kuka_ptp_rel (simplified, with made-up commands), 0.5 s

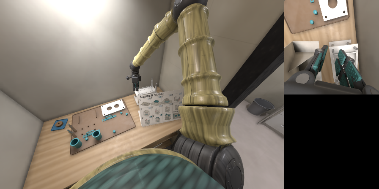R joints 136 30 4 101 -40 -40 -35, 734 -418 242, 0 0 -100, 76 -65 0, 33. Torso joints 775. Base. Head -36 43. Camera 118 -49 828, 59 -42 -68, -58 -81 0

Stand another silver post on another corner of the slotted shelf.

PTP_REL {A1 -3.30, A2 -12.74, A3 4.99, A4 0.97, A5 7.06, A6 4.01, A7 14.99}
